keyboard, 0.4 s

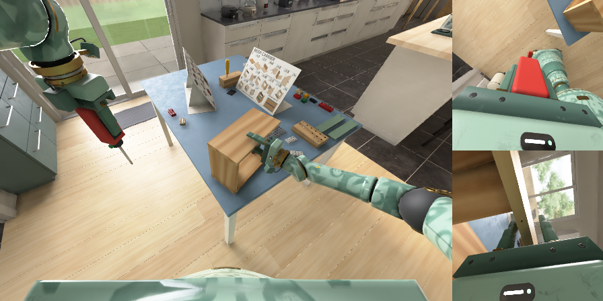R 91 479 454, -77 0 64, 0 -100 0, 45. L -280 267 294, 0 100 1, 96 1 -28, 42. Base. Head 0 50. Camera 712, 0 77 64, 100 0 0

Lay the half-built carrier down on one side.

R> x37 L> x10
